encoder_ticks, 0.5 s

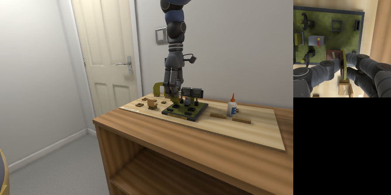R joints 113 30 -118 108 -69 16 -12, 720 -132 106, -5 1 -100, -100 4 5, 3, tips 0 -12 176, 15 13 178, -15 14 178. Torso joints 622. Base. Camera 170 -375 277, 77 57 -30, 57 -82 -7
3333,2395,705,3282,1261,2234,1913,3,0,-12,176,15,13,178,-15,14,178,622,0,0,2048

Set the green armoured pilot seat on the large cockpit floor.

3323,2400,707,3283,1268,2226,1933,0,0,-3,172,15,6,175,-15,7,175,622,0,0,2048
